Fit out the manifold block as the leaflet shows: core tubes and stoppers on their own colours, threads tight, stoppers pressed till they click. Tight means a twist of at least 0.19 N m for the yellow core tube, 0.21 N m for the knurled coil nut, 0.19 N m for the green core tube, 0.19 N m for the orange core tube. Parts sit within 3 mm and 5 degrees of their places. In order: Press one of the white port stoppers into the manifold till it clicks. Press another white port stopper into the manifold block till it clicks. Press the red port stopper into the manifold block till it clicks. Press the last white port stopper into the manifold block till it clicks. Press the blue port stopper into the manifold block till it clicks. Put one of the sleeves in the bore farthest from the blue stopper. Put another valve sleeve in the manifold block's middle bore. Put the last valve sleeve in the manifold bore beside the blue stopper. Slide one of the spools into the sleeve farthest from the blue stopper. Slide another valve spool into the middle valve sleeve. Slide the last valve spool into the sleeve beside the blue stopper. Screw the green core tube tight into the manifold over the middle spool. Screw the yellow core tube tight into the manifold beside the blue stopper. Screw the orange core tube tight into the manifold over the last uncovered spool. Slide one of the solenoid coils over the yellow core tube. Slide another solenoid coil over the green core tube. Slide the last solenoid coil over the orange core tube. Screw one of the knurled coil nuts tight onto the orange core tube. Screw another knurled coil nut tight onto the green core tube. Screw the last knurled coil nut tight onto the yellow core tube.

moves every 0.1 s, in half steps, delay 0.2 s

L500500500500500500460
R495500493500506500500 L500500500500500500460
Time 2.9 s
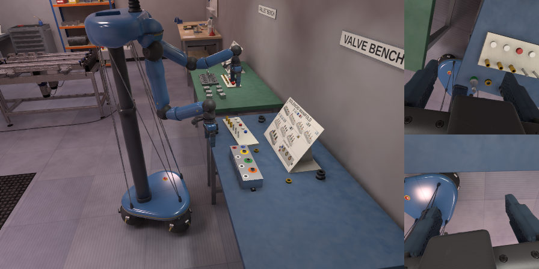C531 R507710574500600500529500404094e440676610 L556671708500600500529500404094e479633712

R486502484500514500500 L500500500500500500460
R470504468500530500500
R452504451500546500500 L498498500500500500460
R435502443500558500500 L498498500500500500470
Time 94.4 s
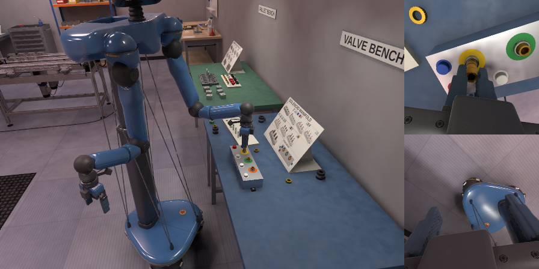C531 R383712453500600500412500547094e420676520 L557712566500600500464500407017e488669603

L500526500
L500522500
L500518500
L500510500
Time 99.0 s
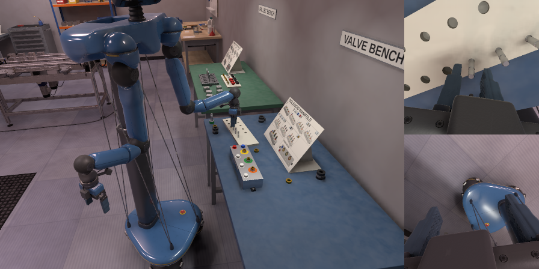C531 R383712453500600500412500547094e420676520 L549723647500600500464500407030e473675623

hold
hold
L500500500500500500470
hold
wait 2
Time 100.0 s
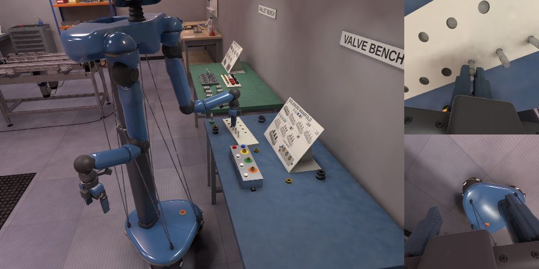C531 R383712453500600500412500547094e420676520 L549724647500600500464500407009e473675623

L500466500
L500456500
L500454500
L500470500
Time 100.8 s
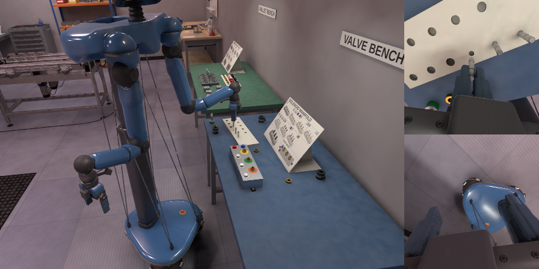C531 R383712452500600500412500547094e420676520 L549714647500600500464500407009e475674624

L502470498
L507472489
L515480476
L526490455
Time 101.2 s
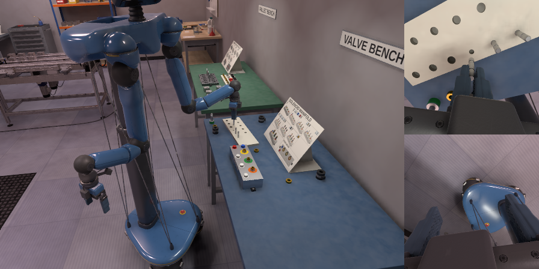C531 R383712453500600500412500547094e420676520 L549710647500600500464500407009e476674624

L537496436
L539496420
L538492410
L533490403
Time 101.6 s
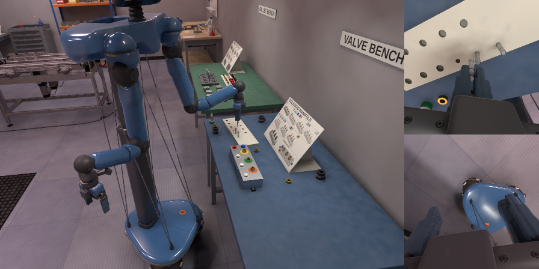C531 R383712453500600500412500547094e420676520 L556708635500600500464500407009e480673623

L527490401
L519492402
L513492401
L509490398
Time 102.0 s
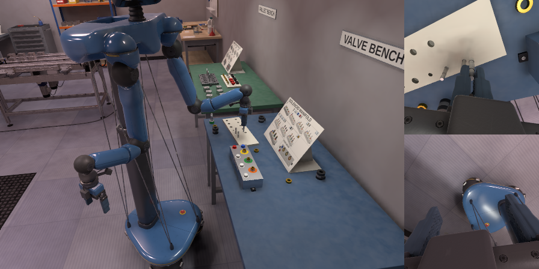C531 R384712452500600500412500547094e420676520 L562706614500600501464500407009e486672618

L505490398
L503488400
L499488399
L497486399
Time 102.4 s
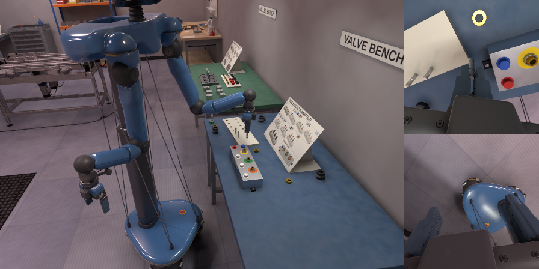C531 R383712453500600500412500547094e420676520 L564704591500600501464501407009e490670611

L495486400
L493486398
L493488398
L495492399
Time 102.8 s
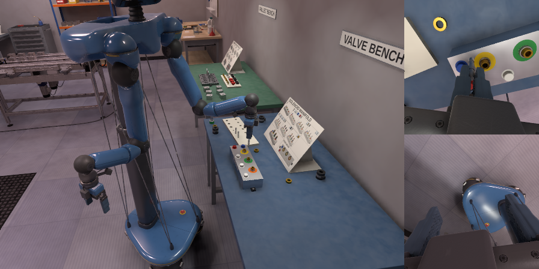C531 R383712453500600500412500547094e420676520 L563701569500600500464500407009e494667603

L495494399
L497498399
L499504401
L500510409
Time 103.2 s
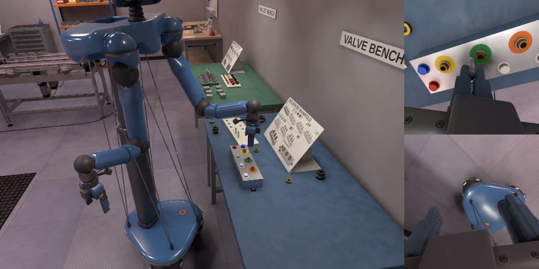C531 R383712452500600500412500547094e420676520 L562700546500600501464500407009e498662592

L502512420
L504512440
L503510464
L502506484
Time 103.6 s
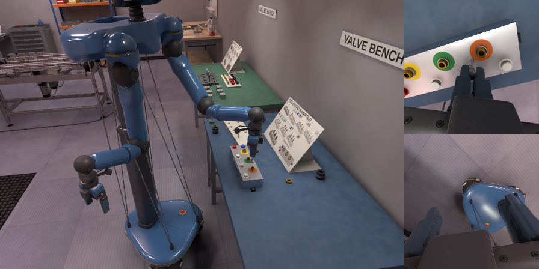C531 R383712452500600500412500547094e420676520 L562702527500600501464500407009e503655580

hold
hold
hold
L500504502
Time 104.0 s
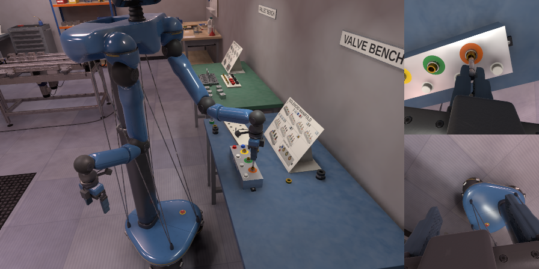C531 R383712453500600500412500547094e420676520 L562704523500600500464500407009e504652577

L500508502
L500512502
L500516500
L500522500
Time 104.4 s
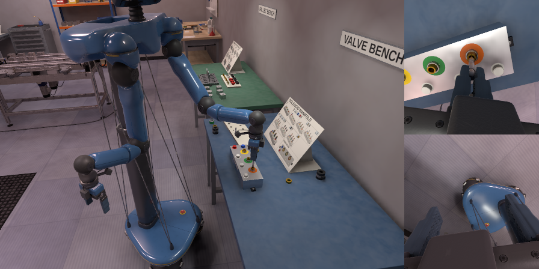C531 R383712452500600500412500547094e420676520 L562705523500600500464500407009e504652577

L500528500
L500532500
L500532502
L498528502
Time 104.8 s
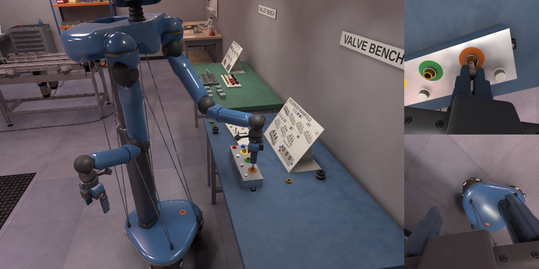C531 R383712453500600500412500547094e420676520 L562711523500600500464500407009e504652577

L498524500
L500518500
L500512500
hold
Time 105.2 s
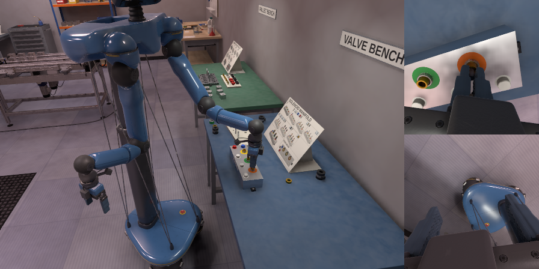C531 R383712452500600500412500547094e420676520 L562717524500600500464500407009e503653578

hold
L500502500500500500521
hold
hold
hold
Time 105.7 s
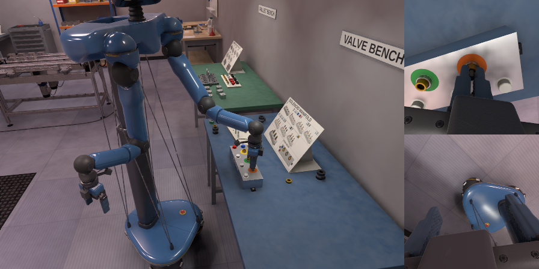C531 R383712453500600500412500547094e420676520 L562718524500600500464500407009e504652577

hold
hold
L500494500
L500478500
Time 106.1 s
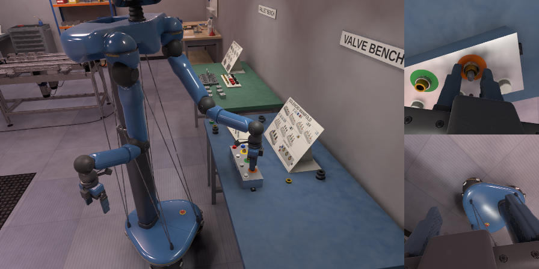C531 R384712452500600500412500547094e420676520 L562718523500600500464500407030e504652577

L500460502
L498442514
L496432528
L495442552
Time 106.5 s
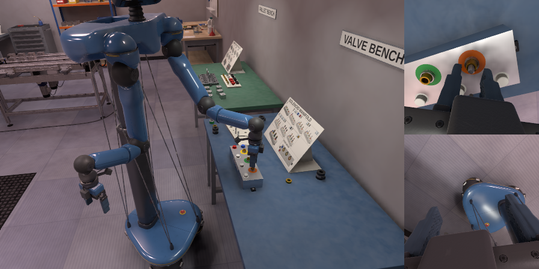C531 R383712452500600500412500547094e420676520 L562712524500600500464500407030e503653578

L492460574
L491478588
L492490596
L491502600
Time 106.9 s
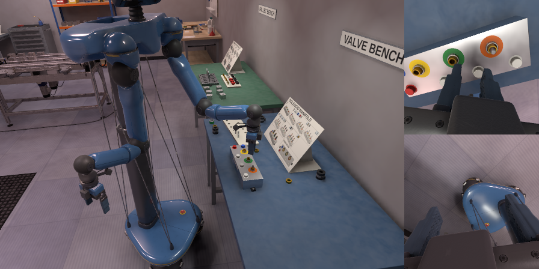C531 R383712452500600500412500547094e420676520 L561700536501600500464500407030e501658584

L491510600
L489514601
L491516600
L491518600
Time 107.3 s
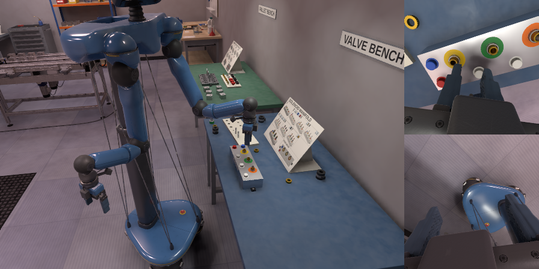C531 R383712453500600500412500547094e420676520 L559701558500600499464500407030e494665596

L489520599
L489522597
L491520598
L491520598
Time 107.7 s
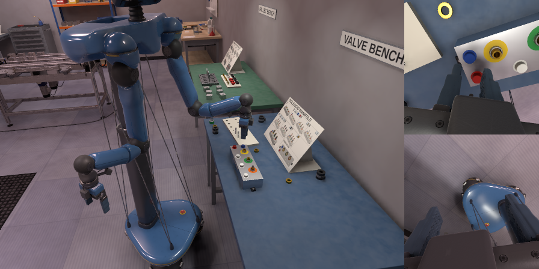C531 R383712453500600500412500547094e420676520 L557705580500600499464500407030e487671607

L489520597
L489518597
L491516598
L491518598
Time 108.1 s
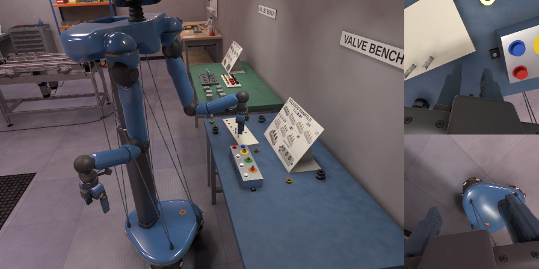C531 R383712452500600500412500547094e420676520 L555710602500600499463499407030e480673615

L491518598
L490516590
L492512578
L495510558
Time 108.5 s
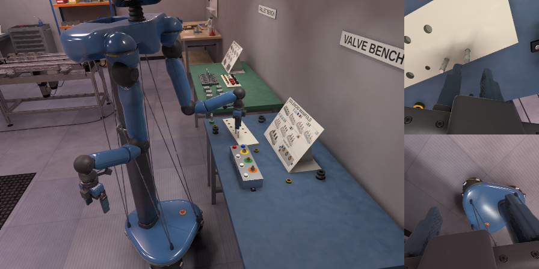C531 R383712453500600500412500547094e420676520 L553713623500600499464499407030e476674619

L497508536
L500504518
hold
hold
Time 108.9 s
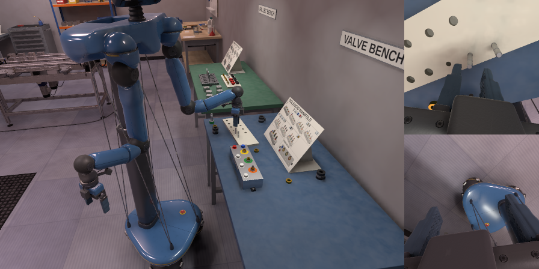C531 R383712453500600500412500547094e420676520 L552716635500600500463500407030e475674622

hold
hold
L500506500
L498516500
L498528500
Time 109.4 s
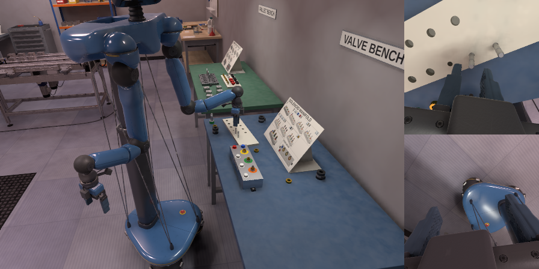C531 R383712452500600500412500547094e420676520 L552716635500600500464500407030e475674622

L500536500
L500530500
L498518500
L500508500
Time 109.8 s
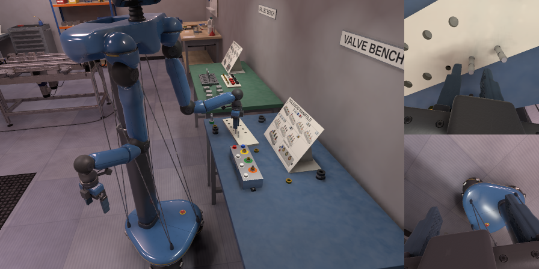C531 R383712453500600500412500547094e420676520 L552721635500600500464500407030e474675621

L500502500
hold
hold
L500500500500500500470
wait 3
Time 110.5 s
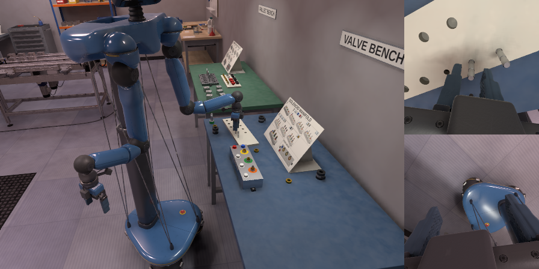C531 R383712453500600500412500547094e420676520 L552724635500600500464500407030e474675621

hold
hold
L498490500
L498472500
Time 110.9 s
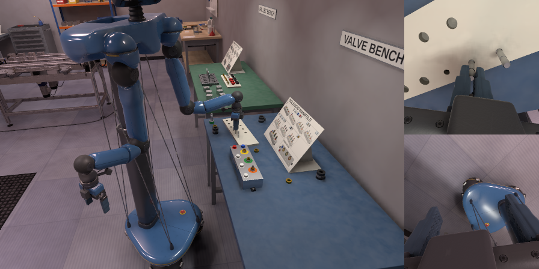C531 R383712453500600500412500547094e420676520 L552724635500600500464500407009e474675621

L500460500
L500454500
L500462500
L500482500
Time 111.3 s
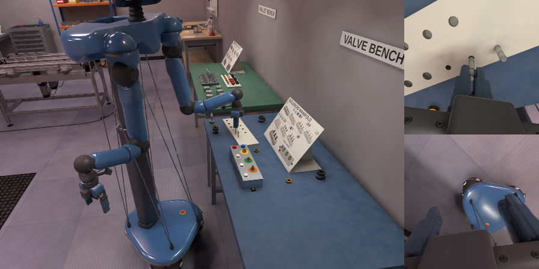C531 R383712453500600500412500547094e420676520 L552719635500600500464500407009e474675621

hold
hold
R500498500 L500498500
R500490500e500490500 L500488500e502490500
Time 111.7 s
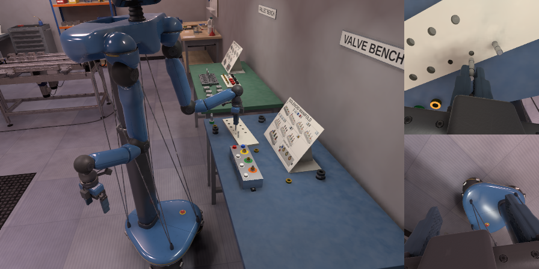C531 R383712453500600500412500547094e420676520 L552714635500600500464500407009e475674622

R500474500e500474500 L500472500e502474500
R498462500e500462500 L500462500e502462500
R498460500e500458500 L500460500e500458500
R500466500e500464500 L500468500e500464500
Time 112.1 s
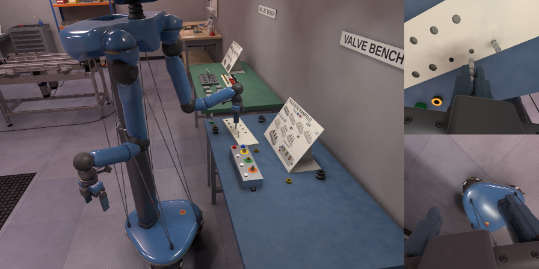C531 R384709453500600500412500547094e420673520 L552711635500600500464500407009e475672622

R500482500e500480502 L500482500e500480500
hold
hold
hold
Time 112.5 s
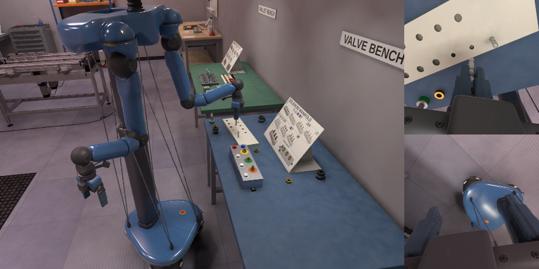C531 R383702453500600500412500547094e420666520 L552704635500600500464500407009e475665622

hold
L500496488
L502494472
L505494448
L507492428
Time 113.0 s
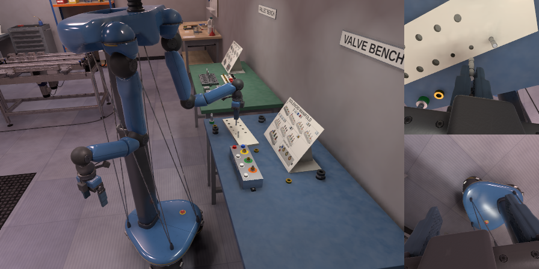C531 R383702453500600500412500547094e420666520 L552704634500600500464500407009e475665621

L507490412
L508490404
L509490400
L509492400
